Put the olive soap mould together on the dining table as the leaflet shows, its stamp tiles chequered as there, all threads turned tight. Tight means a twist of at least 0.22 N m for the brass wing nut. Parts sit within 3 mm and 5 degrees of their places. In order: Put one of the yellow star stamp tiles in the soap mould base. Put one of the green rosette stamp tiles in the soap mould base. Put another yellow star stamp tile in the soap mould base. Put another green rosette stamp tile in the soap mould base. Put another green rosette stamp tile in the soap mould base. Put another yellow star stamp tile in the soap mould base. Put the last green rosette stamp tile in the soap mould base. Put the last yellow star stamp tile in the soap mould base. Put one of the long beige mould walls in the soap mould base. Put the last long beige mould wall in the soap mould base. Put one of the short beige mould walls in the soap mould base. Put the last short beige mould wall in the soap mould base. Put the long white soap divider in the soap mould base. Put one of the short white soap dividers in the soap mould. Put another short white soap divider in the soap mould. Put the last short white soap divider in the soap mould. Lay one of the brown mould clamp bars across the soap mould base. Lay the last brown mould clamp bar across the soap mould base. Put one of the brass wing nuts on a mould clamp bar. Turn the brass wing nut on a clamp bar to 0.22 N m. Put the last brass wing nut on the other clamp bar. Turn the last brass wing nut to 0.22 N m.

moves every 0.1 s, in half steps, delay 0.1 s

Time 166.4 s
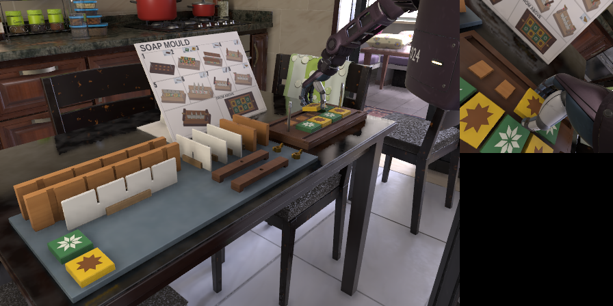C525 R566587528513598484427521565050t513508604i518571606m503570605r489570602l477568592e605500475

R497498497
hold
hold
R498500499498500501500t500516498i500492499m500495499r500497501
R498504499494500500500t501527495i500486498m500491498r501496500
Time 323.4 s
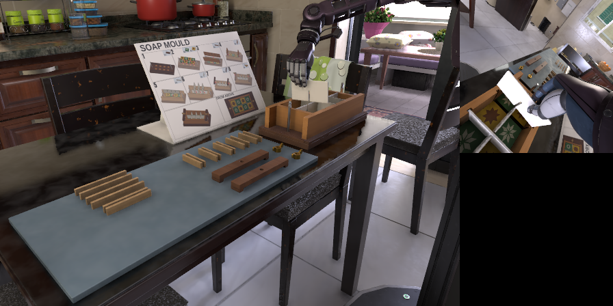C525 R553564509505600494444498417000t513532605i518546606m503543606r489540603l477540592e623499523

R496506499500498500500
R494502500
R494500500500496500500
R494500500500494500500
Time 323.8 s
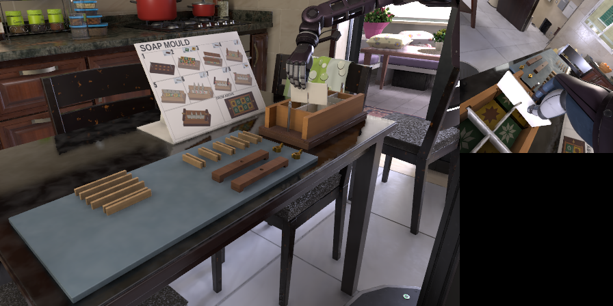C525 R552566510505600494445497416000t513532605i518546606m503543606r489540603l477540592e622500524

R493498498t498507497m501497498r501498499
R495500497502498499500
R498502499502500499500
R500504500500504500500m500499499r500499499
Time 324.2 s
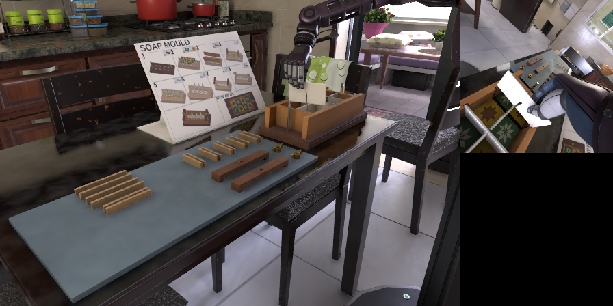C525 R551566510505600494448498415000t513531605i518545605m504543606r490540602l477540592e620500524

R501504498501504502500
R501504498503504503500
R501502498506500505500
R501502498506498505500
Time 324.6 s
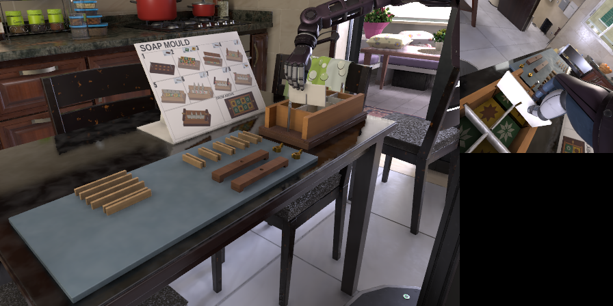C525 R551567510504600495446498416000t513531604i518545605m504543605r490540602l477540592e621500524

R501502498506496505500
R503502495505496503500
R504500493504500505500
R504500493504502505500
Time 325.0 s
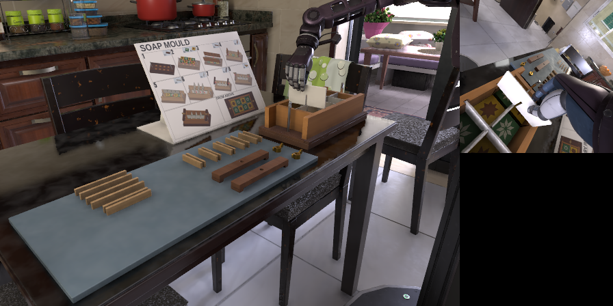C525 R552567510501600499448499415000t513531604i518545605m504543605r490540602l477540592e622500524

R502500493503502503500
hold
hold
R499500498
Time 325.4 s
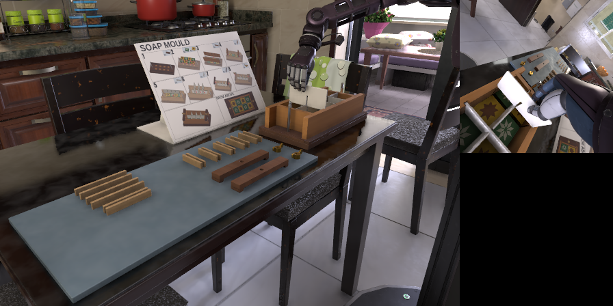C525 R552567509498600501447499415000t512531604i518545605m504543605r490540602l477540592e624500523

Rt499508498
hold
R499504498t501516495i499492497m500496499
R499514498498500499500t502526488i499486494m500493497r501497498
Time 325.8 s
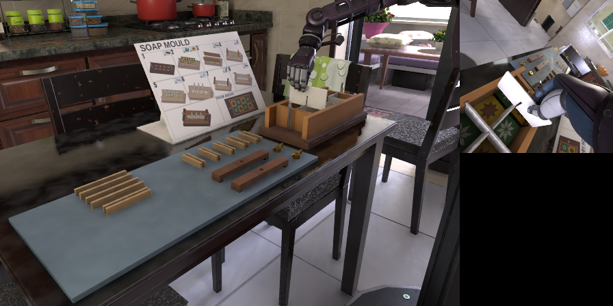C525 R553568509498600500447499415000t513532605i518545605m504543606r490540602l477540592e624500523

R499524496t503532482i498482491m501491495r501496498
R499534496i497481491m501491495
R499538498i495481490
R499538498
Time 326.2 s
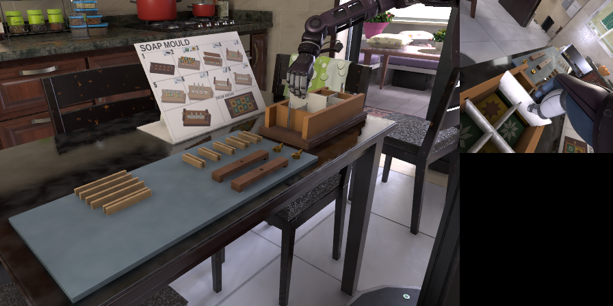C525 R553574509498600499447498415000t514534604i518545606m505543606r490540602l477540592e623502523

R499534498t502530483i498481491
R499526498e496516499
R499516496t501516493i499490496m500495498r500498499e498512499
Rt501500500i500500499m500499500r500499500e496508499
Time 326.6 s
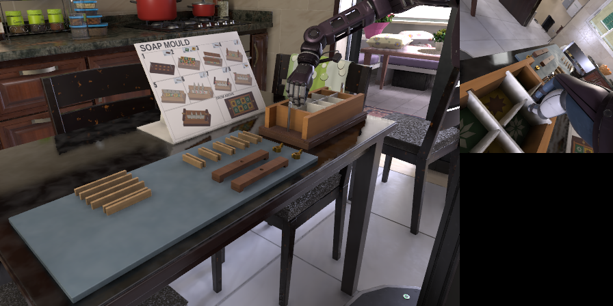C525 R553580509498600499447498415000t514533604i518545606m504543606r490540602l477540592e621505523

Rt500498500i500502500m500502500r500502500l500502500
Rt500497500i500504500m500504500r500503499l500504500
Rt499493499i500509500m500511499r500510500l499513501
Rt499492500i500507500r500513501l500512500
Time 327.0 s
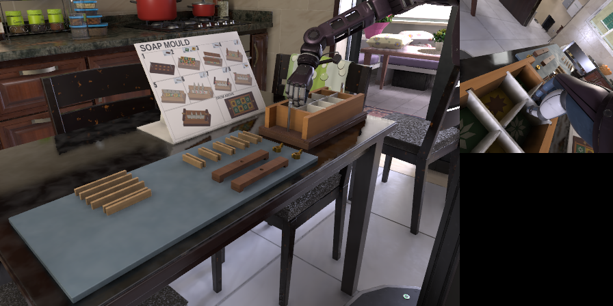C525 R553581509498600499447499415008t514529604i518550605m504548606r490544601l476545592e621506523

Rt499496500i500504500r500510501l500508500
Rm499502500l501505500
hold
hold
R499482498
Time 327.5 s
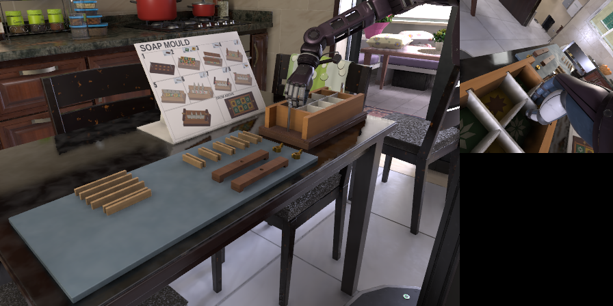C525 R553581509498600499447499415017t513524604i518553605m503554605r490554602l477555592e621506523

R499466496t500494500i500507500m500506500r500506500l500507500
R495464489500496500500t500488500i500513500m500512500r500511500l500513500
R488468479500488500500i500511500r500511500l500510500
R479470462500476500500t500494500i500506500m500506500l500506499
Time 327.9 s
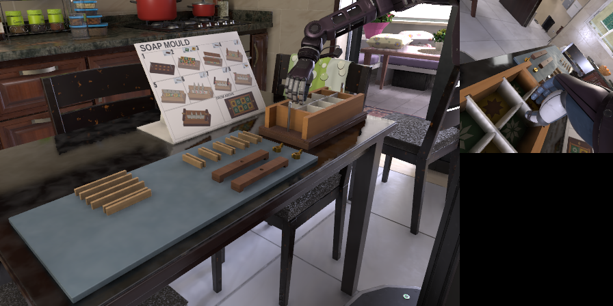C525 R552575508498600499449498414033t513517605i518563606m503562605r490562603l477565592e621503524

R470468448500468500500
R466470441499464498500
R466470439499460498500
R467472437500460500500
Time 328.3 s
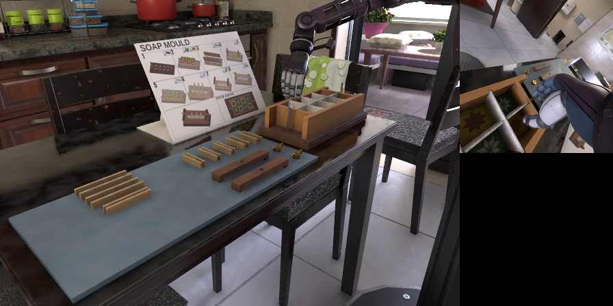C525 R547569499499600499467499406040t512513605i518566606m503566605r490566603l477568591e614502525

R471474436500462500500
R475476434500462500500
R476476432500462500500
R483482426500462500500
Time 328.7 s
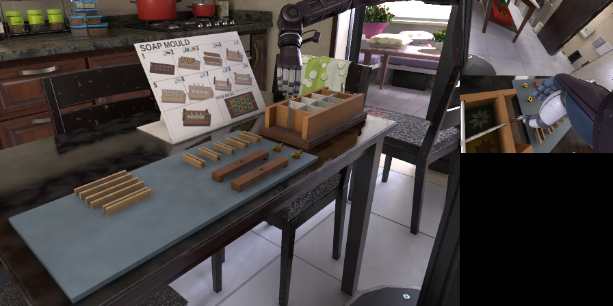C525 R540563484499600499500499400040t512513605i518566606m503566605r490566603l477568591e596500524

R491492419500462500500
R494512408500462500500
R493532402500464500500
R478544402500462500500
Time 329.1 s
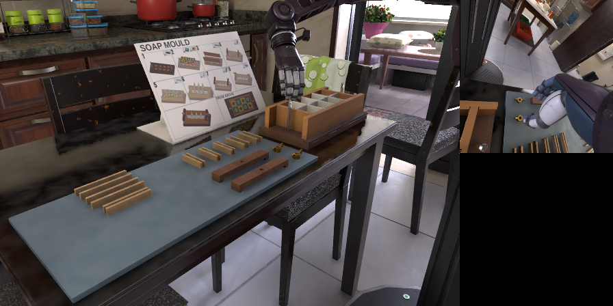C525 R538563466500600499528499404040t512513605i518566606m503566605r490566603l477568591e579499520

R461546407500462500500
R450546412500464500500
R447546415501464502500e387510410
R443546419501462502500e398518400
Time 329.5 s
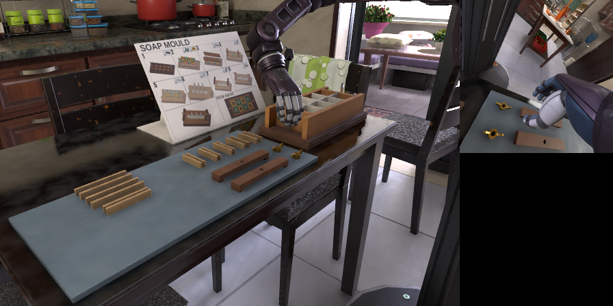C525 R530573446501600499553499415040t512513605i518566606m503566605r490566603l477568591e553501503

R442544423501462502500e414528396
R454540434500470500500
R465534450501478502500
R480526473501488502500
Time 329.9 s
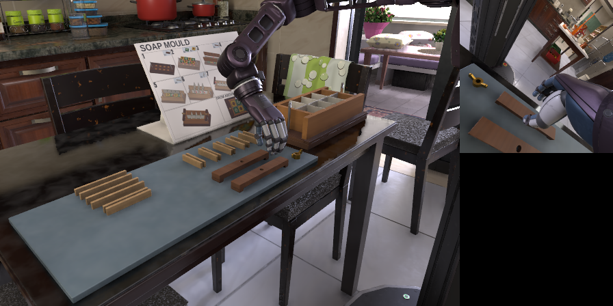C525 R520582432501600500571499430040t512513605i518566606m503566605r490566603l477568591e541505487

R495520491501496502500
R502512499
R502508499
hold
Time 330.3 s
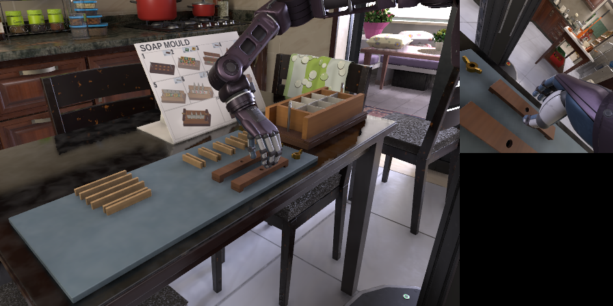C525 R517587429500600500575500434040t512513605i518566606m503566605r490566603l477568591e538509480

hold
hold
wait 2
R502498499
R504498501
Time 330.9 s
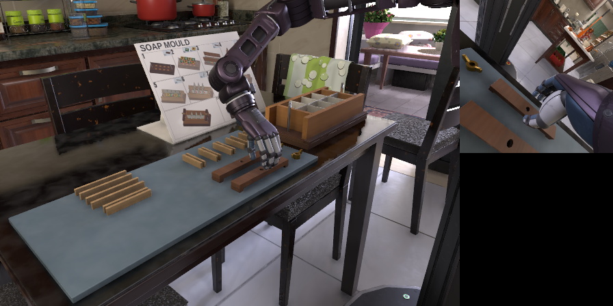C525 R517587429500600500575500434040t512513605i518566606m503566605r490566603l477568591e538509480

hold
hold
hold
R501508498
R501518498
